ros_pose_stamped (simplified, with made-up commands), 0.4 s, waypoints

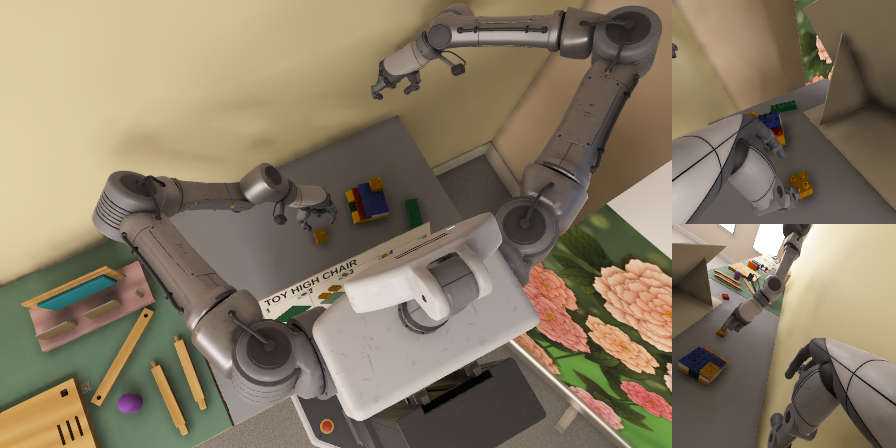R 573 -297 254, -2 2 -100, 24 97 2, 35, tips 14 15 125, 16 86 127, 7 47 80, -11 43 71. L 404 -12 71, -34 2 -94, 6 100 0, 28, tips 14 -20 133, 17 -81 135, 7 -47 80, -11 -44 72. Base. Camera 16 186 1335, 28 -18 -94, -45 -89 4
right_pose: {position: {x: 0.5734, y: -0.2974, z: 0.2540}, orientation: {x: -0.123, y: -0.992, z: -0.010, w: 0.014}}
right_gripper: {position: 0.0349}
right_thumb: {thumb_x: 0.0137, thumb_y: 0.0153, thumb_z: 0.1248}
right_index: {index_x: 0.0164, index_y: 0.0859, index_z: 0.1265}
right_middle: {middle_x: 0.0069, middle_y: 0.0470, middle_z: 0.0803}
right_ring: {ring_x: -0.0111, ring_y: 0.0431, ring_z: 0.0713}
left_pose: {position: {x: 0.4038, y: -0.0119, z: 0.0713}, orientation: {x: -0.027, y: -0.985, z: -0.005, w: 0.172}}
left_gripper: {position: 0.0279}
left_thumb: {thumb_x: 0.0136, thumb_y: -0.0202, thumb_z: 0.1335}
left_index: {index_x: 0.0168, index_y: -0.0813, index_z: 0.1352}
left_middle: {middle_x: 0.0069, middle_y: -0.0473, middle_z: 0.0798}
left_ring: {ring_x: -0.0106, ring_y: -0.0437, ring_z: 0.0716}
base: {forward: 0.0000, left: 0.0000, turn_left: 0.000}

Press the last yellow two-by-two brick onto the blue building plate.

right_pose: {position: {x: 0.5733, y: -0.2976, z: 0.2539}, orientation: {x: -0.123, y: -0.992, z: -0.010, w: 0.014}}
right_gripper: {position: 0.0348}
right_thumb: {thumb_x: 0.0136, thumb_y: 0.0153, thumb_z: 0.1248}
right_index: {index_x: 0.0157, index_y: 0.0854, index_z: 0.1270}
right_middle: {middle_x: 0.0062, middle_y: 0.0470, middle_z: 0.0805}
right_ring: {ring_x: -0.0111, ring_y: 0.0431, ring_z: 0.0714}
left_pose: {position: {x: 0.4031, y: -0.0120, z: 0.0690}, orientation: {x: -0.026, y: -0.985, z: -0.005, w: 0.172}}
left_gripper: {position: 0.0280}
left_thumb: {thumb_x: 0.0137, thumb_y: -0.0194, thumb_z: 0.1334}
left_index: {index_x: 0.0168, index_y: -0.0820, index_z: 0.1352}
left_middle: {middle_x: 0.0062, middle_y: -0.0472, middle_z: 0.0792}
left_ring: {ring_x: -0.0106, ring_y: -0.0437, ring_z: 0.0712}
base: {forward: 0.0001, left: 0.0000, turn_left: 0.000}
